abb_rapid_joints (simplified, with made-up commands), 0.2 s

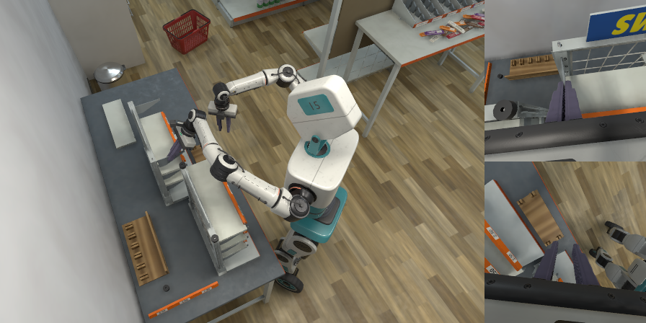R joints 111 11 -105 65 -66 90 125, 542 -62 359, 0 -1 -100, -96 -27 0, 30. L joints 113 8 -121 58 -94 86 99, 669 214 380, 36 50 -79, 81 -59 0, 2. Torso joints 400. Base. Camera -52 826 1709, 26 -47 -84, -88 -48 -1
T_ROB_R: MoveAbsJ [111.5,11.1,-105.4,64.9,-66.4,89.8,124.9], v10, fine, tool0;
T_ROB_R: g_MoveTo 30.2;
T_ROB_L: MoveAbsJ [113.3,8.2,-120.7,57.9,-93.8,86.1,99.1], v10, fine, tool0;
T_ROB_L: g_MoveTo 2.1;
Set_torso [400.2];
Set_base [0.0,0.0,0.0];

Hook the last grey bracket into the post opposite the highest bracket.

T_ROB_L: MoveAbsJ [113.1,8.3,-120.9,57.7,-94.1,85.8,98.7], v30, fine, tool0;
T_ROB_L: g_MoveTo 0.1;
Set_base [0.0,-0.1,0.0];
